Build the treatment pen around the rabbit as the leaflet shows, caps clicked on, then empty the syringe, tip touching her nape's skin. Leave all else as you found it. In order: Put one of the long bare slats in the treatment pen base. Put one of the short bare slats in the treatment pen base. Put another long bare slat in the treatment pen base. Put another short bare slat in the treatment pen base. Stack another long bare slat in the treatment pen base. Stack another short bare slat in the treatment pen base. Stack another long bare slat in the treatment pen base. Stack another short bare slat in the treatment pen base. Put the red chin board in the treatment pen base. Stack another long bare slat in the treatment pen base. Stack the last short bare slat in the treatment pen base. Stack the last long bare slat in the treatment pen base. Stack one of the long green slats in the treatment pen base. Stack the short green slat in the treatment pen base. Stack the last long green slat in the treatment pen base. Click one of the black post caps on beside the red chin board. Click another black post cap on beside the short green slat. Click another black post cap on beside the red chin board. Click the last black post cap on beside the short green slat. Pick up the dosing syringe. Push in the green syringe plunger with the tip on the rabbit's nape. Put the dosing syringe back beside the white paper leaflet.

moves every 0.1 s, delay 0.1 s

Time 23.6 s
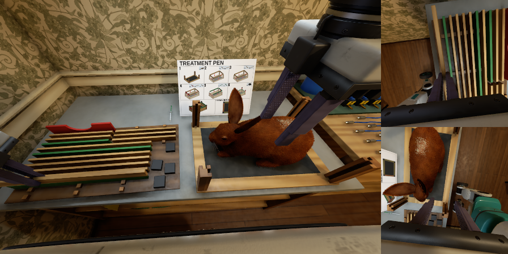C550 R543556289500600500504500400052e612493262 L382602277499600501492499600009e362541205 E497550

R478513495e485491508 L549462502499501499500
R478513495 L552466502
R478514495500499500500 L555471503499501499500
R478513495 L558479503
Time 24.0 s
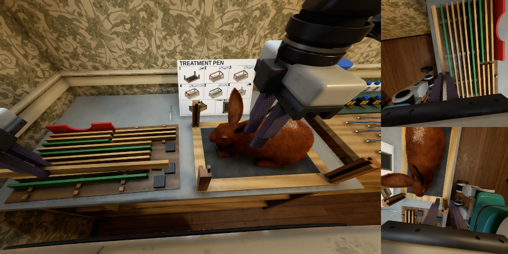C550 R533562287500600500504500400026e605490266 L404586278499600501494499600009e361535219 E497550

R479513495 L560486503500501499500e511470550
R482511496 L562493503e518466552
R485510497 L563497503e525468555
R488510498 L563500503e533471556
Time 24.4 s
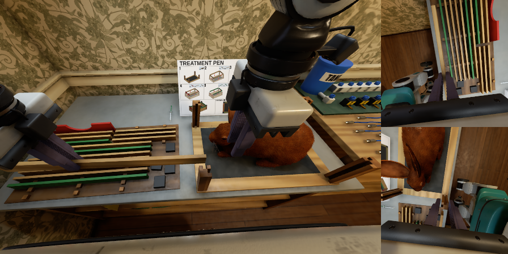C550 R525567285501600500505500400026e596487272 L426579279498600501495499600009e366521241 E497550

R490510498 L563500503e540473554
R492510498 L564500503e546476551
R493510499 L564500503e551480546
R494511500 L561501503e553484539
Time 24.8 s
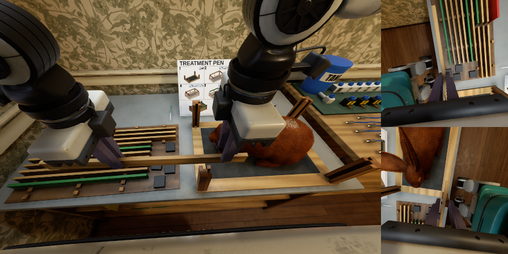C550 R519572284501600500505500400026e591487275 L456579281498600500495499600009e384509266 E497550

R494511500 L556501503e550488532
R494511500 L543500502e538493521
R494511500 L528500502e524496511
R494511499 L514500501
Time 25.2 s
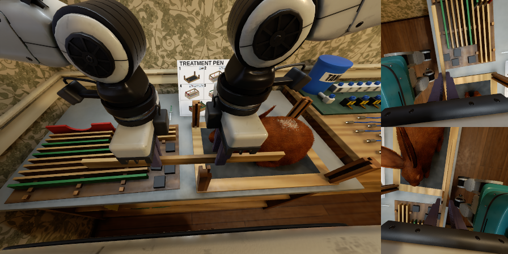C550 R516577284500600500505500400026e588487278 L479579282498600500495500600009e405503280 E497550

R494509499
R496507500
R498504500
R499502500
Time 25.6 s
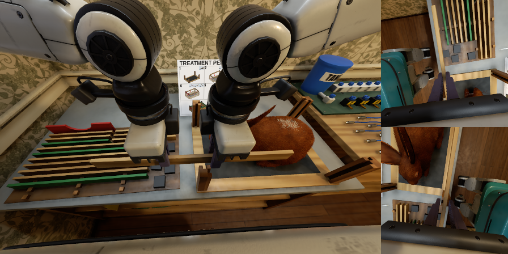C550 R514581284500600500505500400026e585488280 L482579282500600500495500600009e408502281 E497550

hold
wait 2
R500500500500500500474
hold
hold
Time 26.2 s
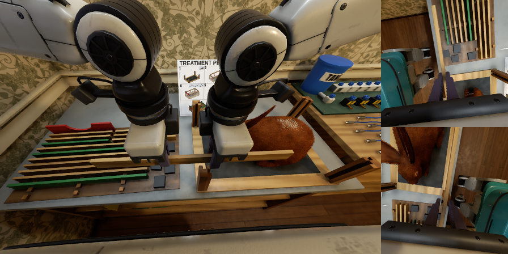C550 R514581284500600500505500400026e585488280 L482579282500600500495500600009e408502281 E497550

hold
L500500500
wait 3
L500500500500500500510
L500500500500500500506
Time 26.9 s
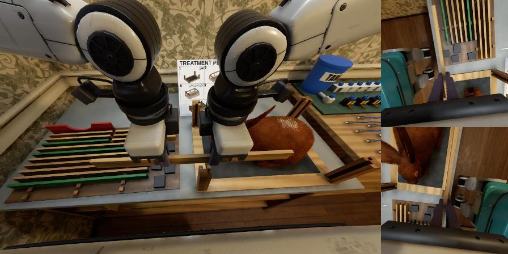C550 R514581284500600500505500400009e584488280 L482579282500600500495500600009e408502281 E497550

hold
hold
hold
hold
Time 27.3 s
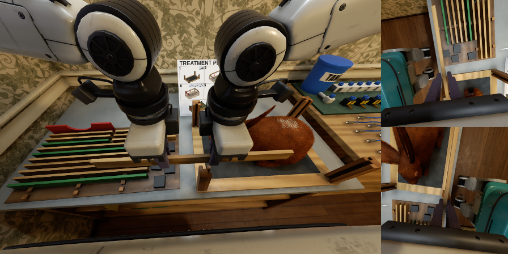C550 R514581284500600500505500400009e584488280 L482579282500600500495500600016e408502281 E497550

hold
hold
R505499500 L500495500
R513499501e514500494 L500485500
R528500502e529503488 L490478500
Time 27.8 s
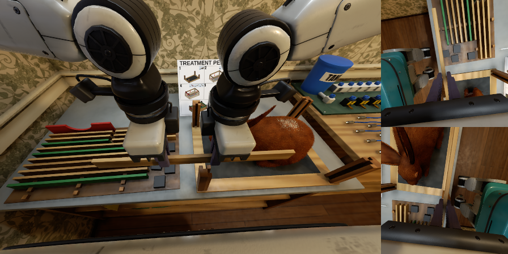C550 R516581284500600500505500400009e585489280 L482577282500600500495500600015e408502281 E497550

R545500502e546510480 L472476499
R556500501499500500500e557519472 L455480497
R561499501496500499500e558527467 L442489497
R563499500494500499500e553532464 L441503506
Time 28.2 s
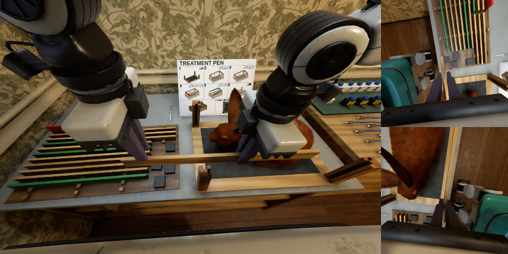C550 R536582285499600498505499400009e604494271 L468568281500600500495500600015e396501273 E497550

R563500500493500499500 L449518521
R562501500493500498500e539543466 L460529534
R560502500493500498500 L469537543500499501500
R552504500494500499500 L474540547
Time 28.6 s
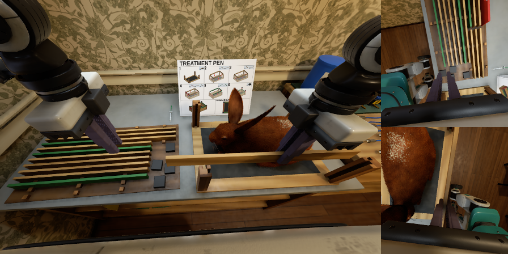C550 R563582284499599488506488401009e626511255 L447577292501600500495500600015e379512262 E497550

R541507500496500499500 L476541548e500518508
R533510501497500498500 L476541548501499501500e503516510
R529514502 L476541548e506515512
R526515502499500499500 L476541547
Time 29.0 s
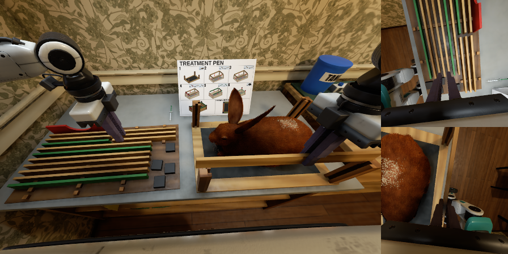C550 R579585284499598483506483402009e633524244 L438592310501600499493501600015e378522265 E497550

R521513502499500500500 L477541545
R513509501499500500500 L481541538502499501500
L487542528
R501500500 L492538517
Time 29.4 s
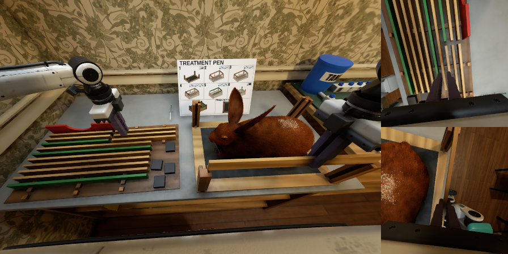C550 R588590285499598481506481402009e635529239 L428611330500600500492500600015e383529271 E497550

L496531508
L499520503e503505503
L500508501
hold
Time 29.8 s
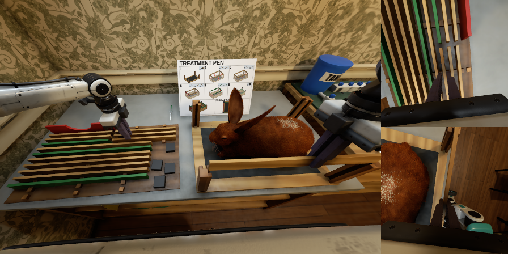C550 R588590285500598481506481402009e635529239 L426623333500600500492500600015e385535274 E497550

hold
hold
R499501500499500500500 L500504500
R498503501 L500508500
R498505501 L500511500
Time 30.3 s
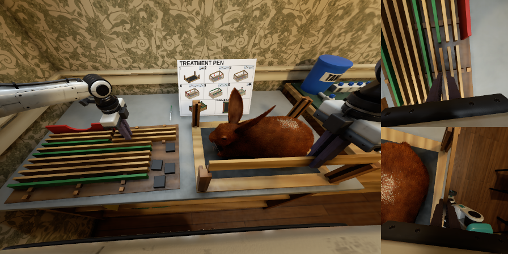C550 R588591285500598481506481402009e635529240 L426624334500600501492499600015e385535274 E497550

R500506501 L500511500
R501505501 L500511500
R501502502500499500500 L500511500
R502501502 L500510500
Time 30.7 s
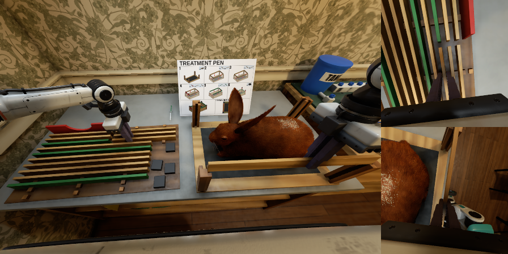C550 R588593285500598480505480402009e635529240 L426628334500600501492499600015e386537275 E497550

R503502500500500499500 L500508500
R503502499 L501505500
R501501499
R500501501500501500500 L500500500
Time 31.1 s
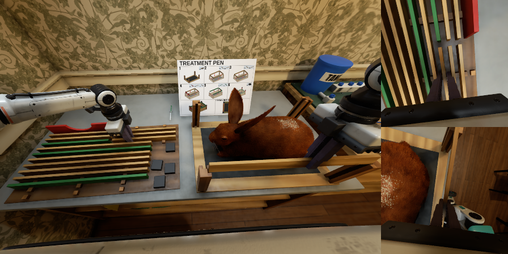C550 R589594286501598480506480402009e635529240 L426632333500600501492499600015e386539275 E497550

R500501502501502500500
R499501501506501500500
R499502500512500500500
R499504500513500500500
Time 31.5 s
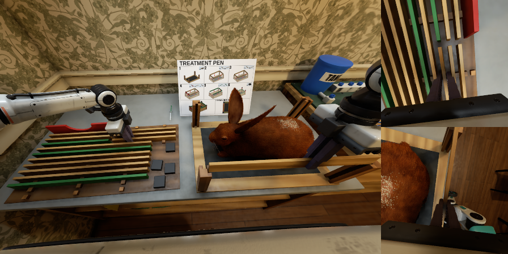C550 R589595286501599483505483402009e635531238 L426632334500600501492499600015e386539275 E497550

R499504500511500501500
R500503500506500501500
R500501500
hold
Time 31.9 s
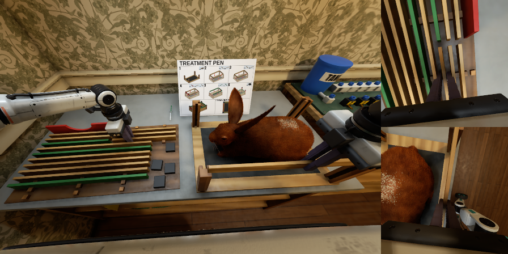C550 R589596286501600500505500400009e637539229 L426632334500600501492499600015e386539275 E497550

hold
R500509500 L500500500500500500485
R500520500
R500533500
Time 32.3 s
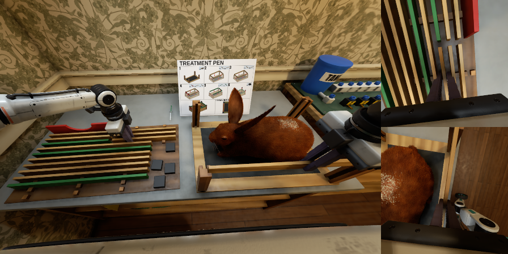C550 R589598286501600499505499400009e637539229 L426632334500600501492499600015e386539275 E497550

R500543500
R500548501
R500547501
R500542501
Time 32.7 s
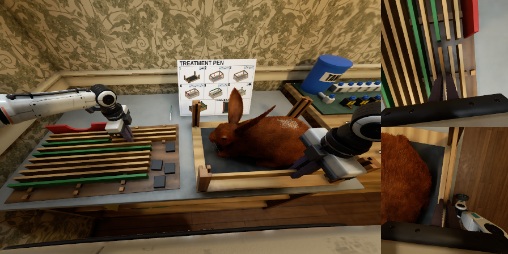C550 R589616286501600499505499400009e637539230 L426632334500600501492499600009e386539275 E497550

R500536500
R500525500
R500514500
R499506500e500502502
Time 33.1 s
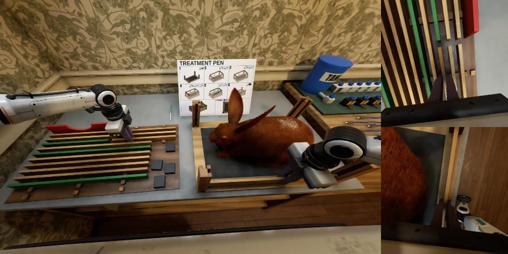C550 R589632286501600499505499400009e636537235 L426632333500600501492499600009e386539275 E497550

R500502500e500503499
Re500501499
hold
R500502500500500501517
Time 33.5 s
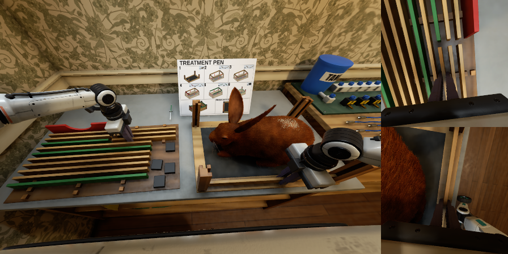C550 R589632286501600500505500400009e636537236 L426631334500600501492499600009e386539275 E497550

hold
hold
hold
R500498500 L500499500
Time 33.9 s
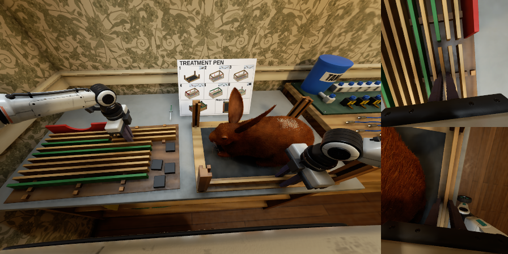C550 R589633286501600500505500400026e636537235 L426631333500600501492499600009e386539275 E497550

R500490500 L500492500
R500479500 L500482500
R499462500 L500467500
R499447500 L501455500
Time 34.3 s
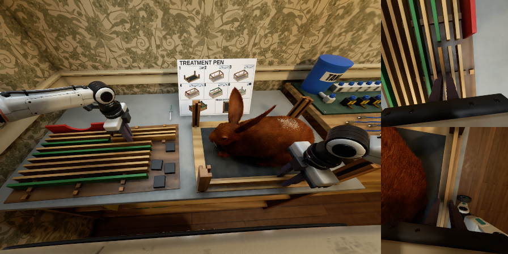C550 R589628286500600500505500400026e636538233 L426628333500600501492499600009e385537274 E497550

R500439500 L505450499e499478498
R500437501 L511449498e502477500
R498437505 L520449497499501500500e507476503
R495437510 L528450496
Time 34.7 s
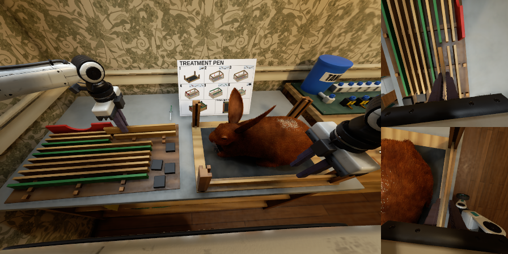C550 R589607286500600500505500400026e637539228 L428610333500600501492499600009e384529273 E497550

R491439518 L531450495
R487443525 L531450494
R483446532e485457540 L531451495
R481449537e480455539 L531451495499501500500
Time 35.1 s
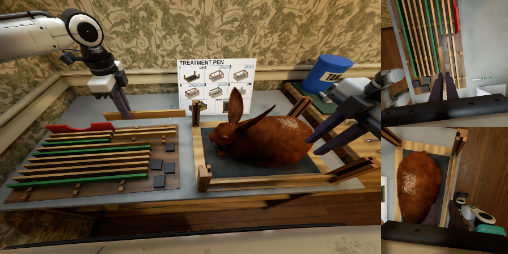C550 R586579292500600500505500400026e635528241 L440587331499600501493499600009e390518276 E497550

R481451539e475458538 L531451495
R479453539e472463535 L533451495500501499500
R473457538e467465534 L538456494500501499500
R465463537e462468534 L544463493
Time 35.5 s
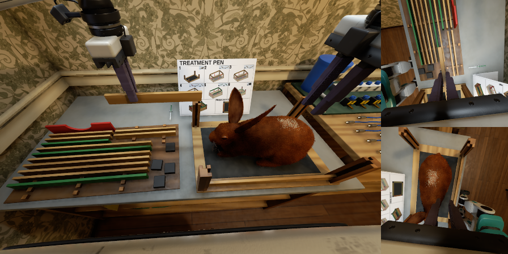C550 R578557308500600499505499400026e624509257 L454565329499600500494500600009e401508279 E497550

R455473534e459472533 L550474493
R447482527e457477531 L554485493
R440490515e458482525 L555493494
R438496505e461486520 L551498494
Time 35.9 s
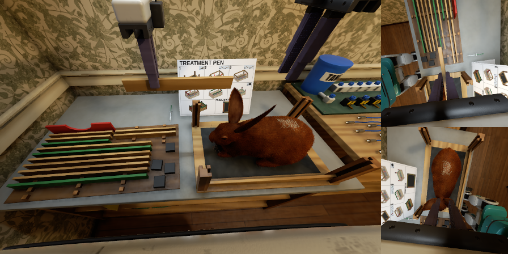C550 R561542323500600499505499400026e606497272 L474551326499600500495500600009e418500284 E497550

R446503500e469491514 L538500495
R458509498501500501500 L523500498
R471517499 L511500499
R481523499 L503500500
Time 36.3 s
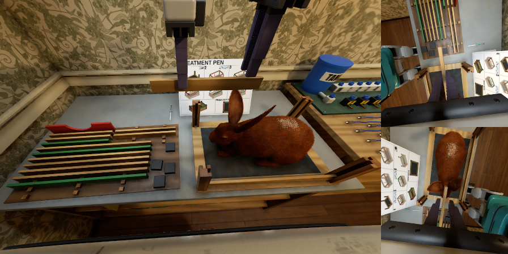C550 R534542325501600500505499400026e591492280 L495549323500600500495500600009e432499286 E497550

R487523499
R490518500
R494510500
hold
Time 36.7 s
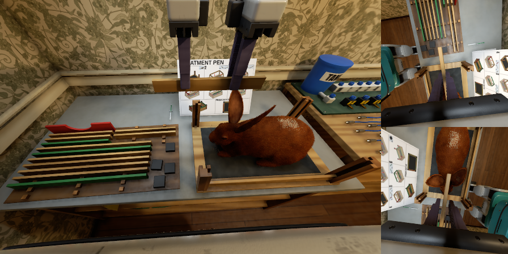C550 R527551325500600500505500400026e588495283 L495549323500600500495500600009e432499286 E497550

hold
R501500500
hold
hold
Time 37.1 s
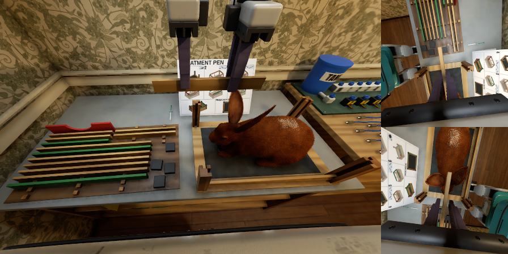C550 R527552325500600500505500400026e588495283 L495549323500600500495500600009e432499286 E497550

R500500500500500500474
hold
hold
hold
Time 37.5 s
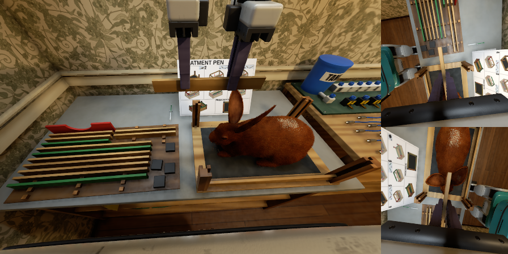C550 R527552325500600500505500400010e589495283 L495549323500600500495500600009e432499286 E497550

hold
hold
hold
hold
L500500500500500500510
L500500500500500500506
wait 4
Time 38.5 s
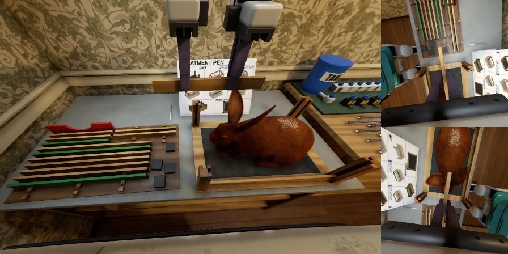C550 R527552325500600500505500400009e589495283 L495549323500600500495500600015e432499286 E497550

R505500500 L500495500
R514500500 L500487500
R530500501e521502490 L492479499
R548500502e532505484 L478474499
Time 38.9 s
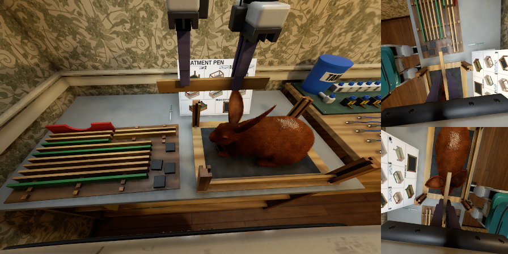C550 R531552325500600500505500400009e591496282 L495546323500600500495500600015e433498285 E497550

R555500502501506500500e535508481 L461480498e471491490
R550499503502517498500e529507481 L448496498e456499490
R546499502502524497500e523504482 L442512499e449509490
R547499502503528497500e522504481 L443526499e450517491
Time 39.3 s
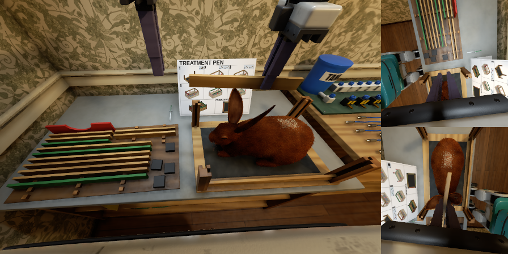C550 R554552326501600502488502401009e605499275 L476540323500600501495499600015e420495282 E497550

R550500502503529497500e522506480 L448533499e453521489
R552500502503529498500e520506481 L450534500e457521487
R551500502503529498500 L449534500e460522485
R549502501503529497500 L449535500e463522482
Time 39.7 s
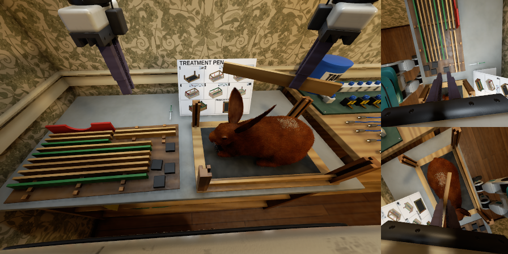C550 R576552327505600505447507416009e615501266 L453555322500600500495500600015e399504276 E497550

R549506499503528497500 L448535500
R551512497503527497500 L449534500500499501500
R552521494503525497500 L449534500
R552531491503523498500e520523478 L450535500
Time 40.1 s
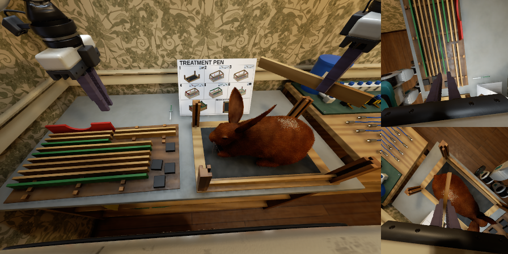C550 R596555327511599506420512442009e622506258 L433568322500600500494500600015e383514267 E497550

R551538488502521498500e519526477 L449535500
R550540486502519498500e517528477 L449534500500499500500
R548540486502519498500 L449534500
R546539487502519498500 L449535500e487512480
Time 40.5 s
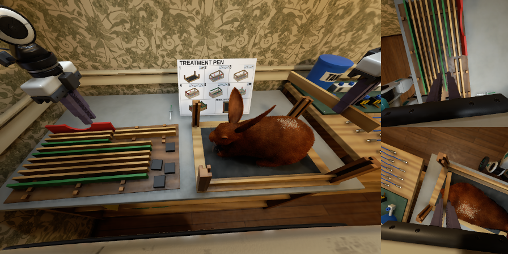C550 R621573321516599505405517475009e631518248 L407585322500600500493500600015e373523257 E497550

R540534488502516498500 L449535500
R531526489502509499500 L449534500
R522519491501504499500 L451534500
R517516492 L455533500
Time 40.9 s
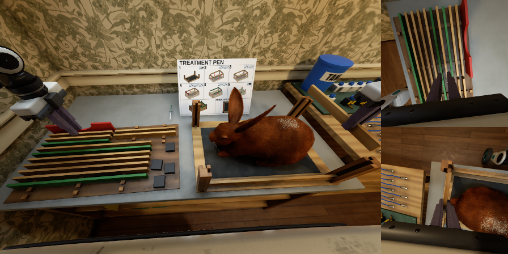C550 R637586316518598504402518495009e635529240 L385601322500600500493500600015e368529250 E497550

R511511494 L463534501
R505504497 L474537500
L485534500
L493526501
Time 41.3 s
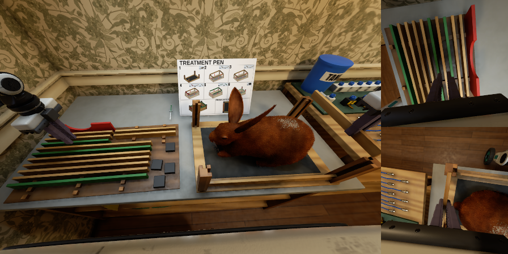C550 R641590313519598504402519496009e636532236 L370617322500600500493500600015e367535249 E497550

L498516501
hold
hold
hold
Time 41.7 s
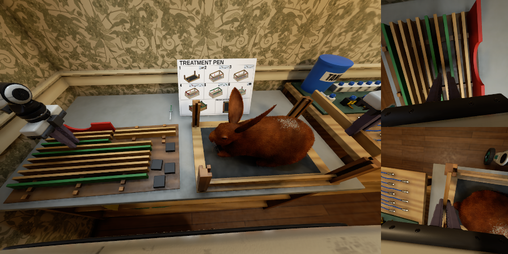C550 R641590313519598504402519496009e636532236 L369623322500600500493500600015e368537250 E497550

L500500500500499500500
Le499496501
hold
hold
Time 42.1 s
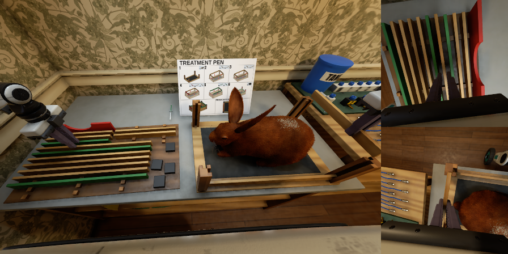C550 R641590313519598504402519496009e636532236 L369623322500600500492500600015e368536250 E497550

hold
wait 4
R500502500 L500504499
R500503500 L500508499
R499505500 L500510500
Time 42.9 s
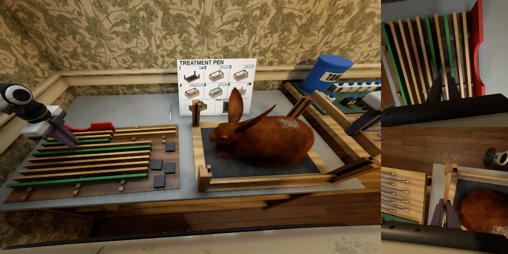C550 R641591313519598504402519496009e636532237 L369624322500600500492500600015e368536250 E497550

R499506500 L500511501
R498505499500501501500 L500511500
R497503498 L500511499
R499502497 L500510500
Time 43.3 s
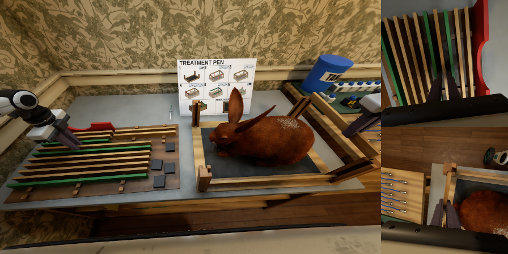C550 R641593313519598504402519496009e636532236 L369628322500600500492500600015e368538251 E497550

R501502497499500500500 L500508500
R501502498 L500504500
R501501499499500500500 L500501501
R500501499499499500500
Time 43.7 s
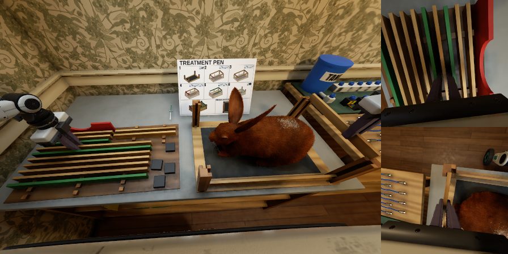C550 R641594312518598503402519496009e636533236 L369631322500600500492500600015e369539251 E497550

R499501500499498501500 L500500500
R499501500499499505500
R500502501499500510500
R501504501499500512500
